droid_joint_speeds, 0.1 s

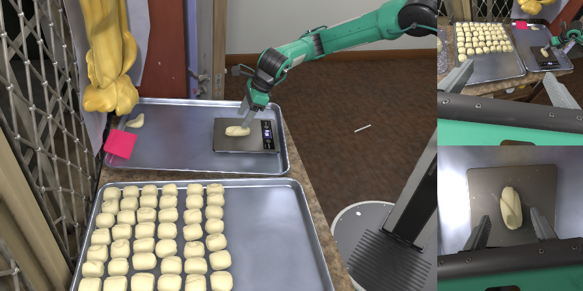R joints -21 53 25 117 -139 91 51, 420 -592 88, 26 -26 -93, -70 -71 0, 63. L joints 49 21 -27 122 -109 77 1, 532 -3 404, 30 -87 -39, -94 -34 3, 110. Torso joints 727. Camera 1201 -83 764, -60 -47 -65, -63 78 2

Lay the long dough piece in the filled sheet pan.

[0.08, -0.06, -0.24, -0.23, -0.14, -0.25, -0.03, 0.43, 0.00, 0.00, 0.00, 0.00, 0.00, 0.00, 0.00, 0.00, 0.000]
